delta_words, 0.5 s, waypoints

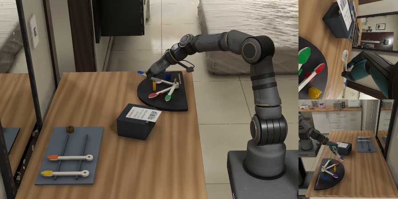R -20 893 1705, -37 75 54, -81 1 -58, 1, tips 12 30 104, 13 50 105, 5 37 53. Base. Camera 1852, -2 50 86, 100 3 0

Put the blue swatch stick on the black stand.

R right 77 down 18 away 126 tipaway 5 cw 15 tipleft 4 close 1t501512496i502490496m500500500 B500500500
